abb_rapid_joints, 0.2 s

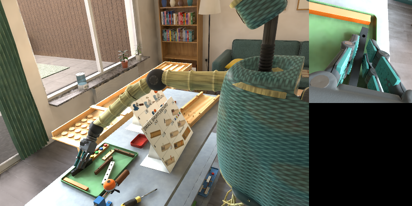R joints 94 -13 20 47 39 -40 77, 923 258 45, 4 71 -71, 100 -6 0, 18. Torso joints 776. Base. Camera -88 845 928, 53 -72 -44, -82 -56 -8
MoveAbsJ [93.9,-12.8,20.4,47.3,38.7,-40.0,76.5], vmax, fine, tool0;
g_MoveTo 17.9;
Set_torso [775.9];
Set_base [0.0,0.0,0.0];

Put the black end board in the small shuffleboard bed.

g_MoveTo 0.0;
